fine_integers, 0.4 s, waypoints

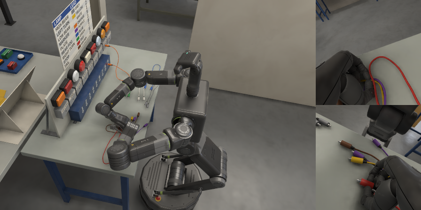R 397 3 -4, 0 -26 -97, -100 1 0, 1, tips 18 34 106, 19 58 108, 6 44 65, -10 41 57, -22 41 52. L 372 266 -4, 34 3 -94, 9 -100 0, 0, tips 18 -38 106, 19 -51 108, 7 -45 62, -10 -43 56, -22 -42 51. Base. Camera 72 984 1299, 8 -68 -73, -98 -20 8
39670,343,-446,20740,-20910,2698,122,1797,3442,10553,1916,5750,10783,642,4378,6500,-996,4125,5740,-2152,4058,5229,37182,26612,-410,-30729,-1366,-5474,0,1787,-3784,10607,1929,-5099,10813,651,-4532,6245,-995,-4279,5596,-2184,-4152,5069,0,0,0

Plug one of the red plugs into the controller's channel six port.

39656,-182,151,20739,-20913,2695,0,1953,4221,10189,2028,4900,10351,647,4483,6239,-989,4245,5566,-2132,4099,5160,37197,26608,-563,-30738,-1360,-5529,0,2102,-6156,8886,2406,-2939,8896,650,-4458,6318,-1035,-4237,5602,-2111,-4069,5130,3,-52,-2
